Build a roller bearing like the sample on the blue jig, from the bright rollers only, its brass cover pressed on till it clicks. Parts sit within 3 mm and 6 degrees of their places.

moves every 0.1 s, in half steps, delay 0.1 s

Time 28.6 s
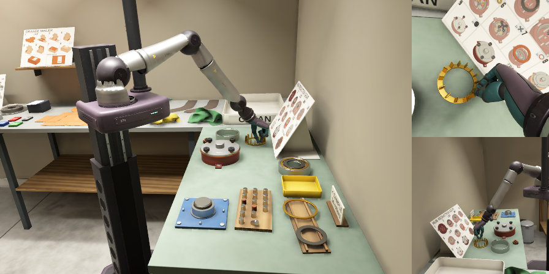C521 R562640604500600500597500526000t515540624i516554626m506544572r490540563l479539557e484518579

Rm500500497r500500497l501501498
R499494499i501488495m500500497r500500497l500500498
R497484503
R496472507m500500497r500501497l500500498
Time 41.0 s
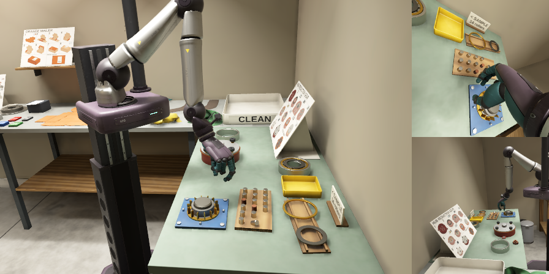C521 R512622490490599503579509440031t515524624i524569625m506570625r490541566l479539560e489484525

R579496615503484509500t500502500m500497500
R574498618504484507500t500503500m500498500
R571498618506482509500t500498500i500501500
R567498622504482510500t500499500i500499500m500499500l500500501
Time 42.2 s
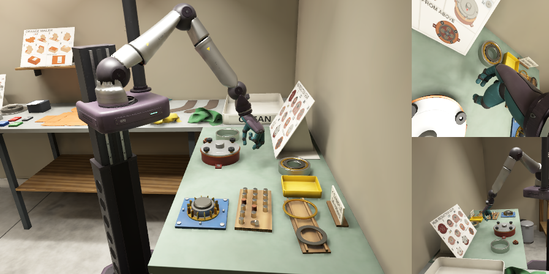C521 R544623556471596503591528468027t515525624i524567625m506568625r490541566l478539560e481494568

R507506639506482509500
R500506640504482510500
R496508639504482510500
R490508638504482510500
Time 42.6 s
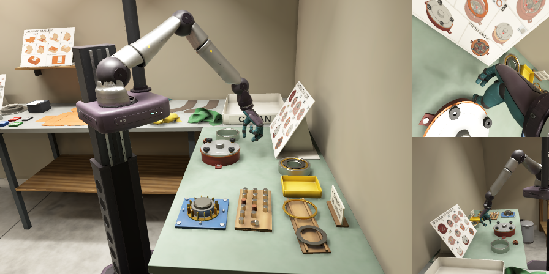C521 R546624580465594503592534480027t515525624i524567625m506568625r490541566l478539560e479500575

R483512637504482510500
R477512637506482509500
R476514636506482509500
R475516634506482509500
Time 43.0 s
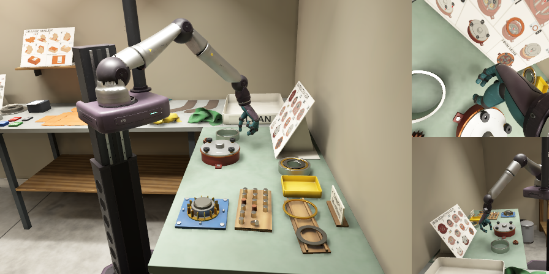C521 R543626604459591500591540491027t515525624i524567625m506568625r490541566l478539560e477507582

R475520626504484510500
R479522604504486507500
R485520576503490506500
R492516544503494503500
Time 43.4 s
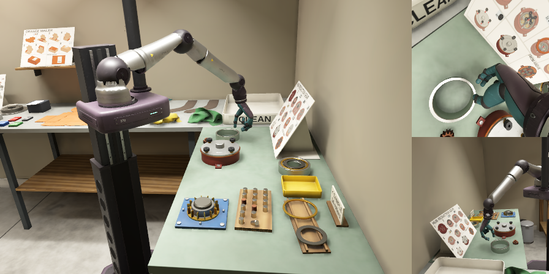C521 R539630627455589498589546501027t515525624i524567625m506568625r490541566l478539560e476518587

R497512523
hold
hold
R499500499
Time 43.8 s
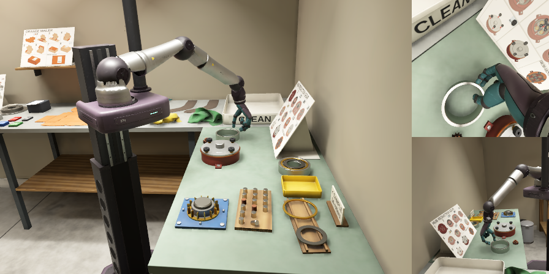C521 R538632633453588497588547504027t515525624i524567625m506568625r490541566l478539560e476524588

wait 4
R499498496
hold
R499498496
hold
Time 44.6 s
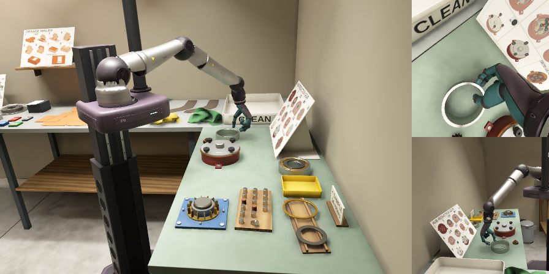C521 R538632633453588498588547504027t515525624i524567625m506568625r490541566l478539560e476524588

hold
R499516496
R499534496
R499548496
R499544499
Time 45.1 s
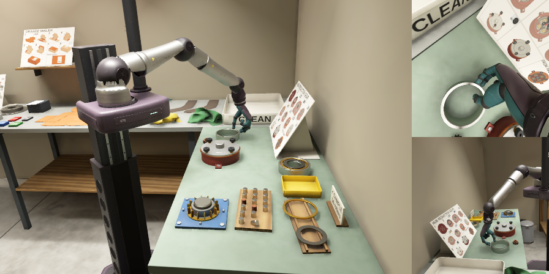C521 R538635632453588498588547504027t515525624i524567625m506568625r490541566l478539560e477526588

R497530497
R497514497
hold
hold
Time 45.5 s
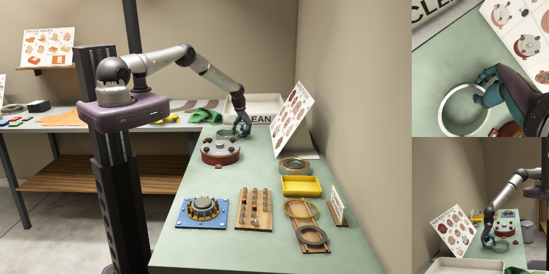C521 R538641632453588498588547504027t515525624i524567625m506568625r490541566l478539560e478531588

hold
Rt500504500i500496500m500495500
hold
Rt500504500i500495500m500495500
R499498499t500504500i500501500m500500499
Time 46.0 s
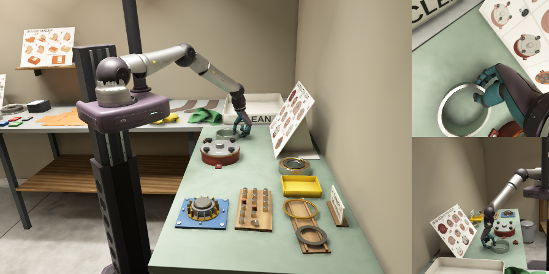C521 R538641632453588498588547504021t515529624i524565625m506564625r490541566l478539560e478531588

Ri500501500m500501500
Rt500504500
Rt500504500
Rt500504500
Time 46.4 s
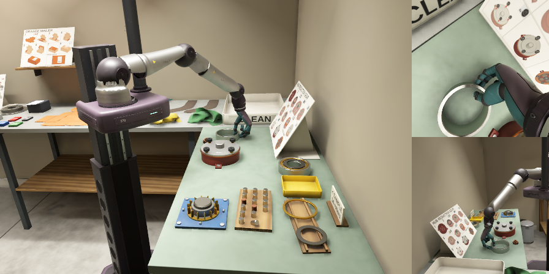C521 R538641632453588498588547504017t515534624i524565625m506565626r490541566l478539560e478531588

Rt500504500
Rt500504500
hold
Rt500503500
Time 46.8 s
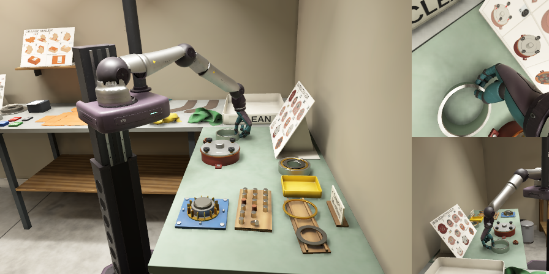C521 R538641632453588498588547504012t515538624i524565625m506565626r490541566l478539560e478531588

Rt500503500
Rt500503500
Rm500499500
Rt501512495i499493498m500493497r500500499l501500498
Rt503526487i498486495m499486494r500500497
Rt505534480i497481493m499481491l501500497
Rr500500497
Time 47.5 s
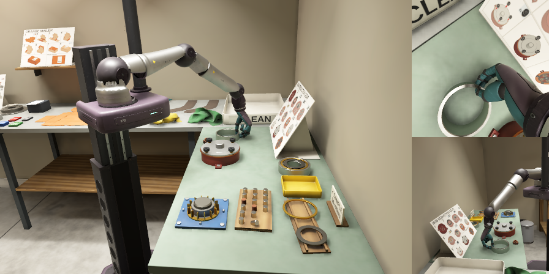C521 R538641632454589498589546504005t515543623i523562625m506564625r490541564l479539558e478531588

Ri498484494r500500497l501500497
Rt504532481r500500497
Rr500500497l500500498
Rr500500497l500500498
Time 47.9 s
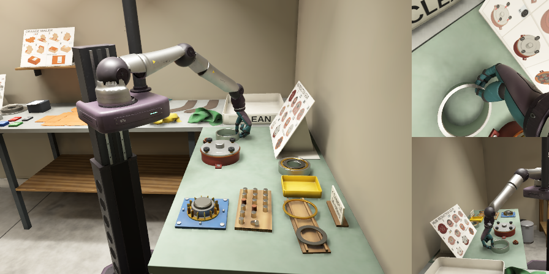C521 R538641632454589498589546504005t516543623i524562624m507564625r490540560l479539555e477531588

hold
Rt502522488l500500498
Rt503525486
hold
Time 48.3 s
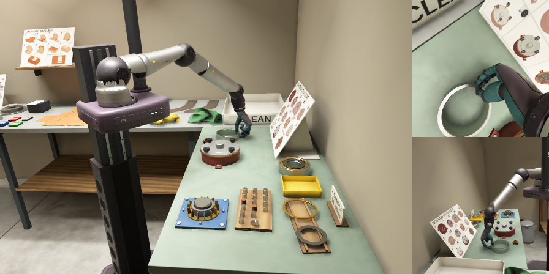C521 R538642633455589498589545504005t516542623i524561624m507563625r490540558l479539553e477531588

Rt503526486i497486495
Rt503525487
Rt503524487
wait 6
R499492499
R499490499
hold
hold
